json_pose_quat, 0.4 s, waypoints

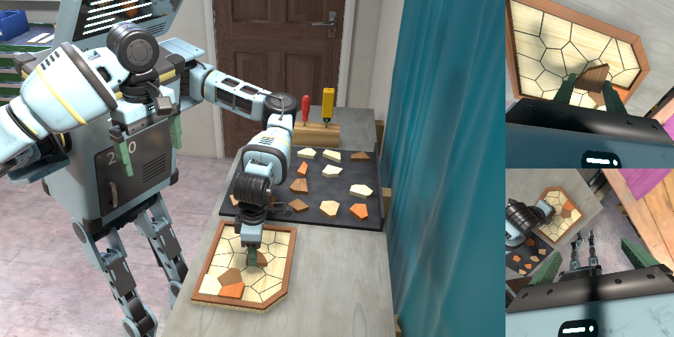R 399 -167 447, 0 0 -100, 0 -100 0, 110. L 473 34 78, -1 1 -100, 54 -84 -2, 50. Base. Camera 998 -584 877, -54 64 -55, 78 63 -3
{"right": {"position": [0.399, -0.167, 0.447], "rotation": [0.001, -1.000, 0.001, -0.001], "gripper": 0.110}, "left": {"position": [0.473, 0.034, 0.078], "rotation": [0.008, -0.960, -0.281, 0.003], "gripper": 0.050}, "base": [0.000, 0.000, 0.000]}

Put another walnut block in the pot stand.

{"right": {"rotation": [0.002, -1.000, 0.001, -0.001]}, "left": {"position": [0.514, -0.034, 0.070], "rotation": [0.008, -0.969, -0.247, 0.002], "gripper": 0.044}}
